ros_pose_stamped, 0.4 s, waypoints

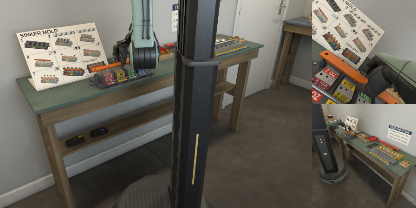R 181 -418 949, 9 -15 -98, 49 -85 18, 22, tips 19 36 148, 30 77 150, 7 77 149, -13 52 68. Base. Camera 126 900 1420, -9 -87 -49, -99 11 -1
pose: {position: {x: 0.1813, y: -0.4179, z: 0.9486}, orientation: {x: 0.962, y: 0.259, z: 0.025, w: 0.085}}
gripper: {position: 0.0218}
thumb: {thumb_x: 0.0192, thumb_y: 0.0360, thumb_z: 0.1478}
index: {index_x: 0.0303, index_y: 0.0770, index_z: 0.1496}
middle: {middle_x: 0.0072, middle_y: 0.0770, middle_z: 0.1494}
ring: {ring_x: -0.0135, ring_y: 0.0520, ring_z: 0.0678}
base: {forward: 0.0000, left: 0.0000, turn_left: 0.000}

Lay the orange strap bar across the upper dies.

pose: {position: {x: 0.1823, y: -0.4178, z: 0.9364}, orientation: {x: 0.963, y: 0.256, z: 0.023, w: 0.082}}
gripper: {position: 0.0079}
thumb: {thumb_x: 0.0226, thumb_y: 0.0667, thumb_z: 0.1364}
index: {index_x: 0.0284, index_y: 0.0609, index_z: 0.1444}
middle: {middle_x: 0.0068, middle_y: 0.0619, middle_z: 0.1430}
ring: {ring_x: -0.0135, ring_y: 0.0521, ring_z: 0.0678}
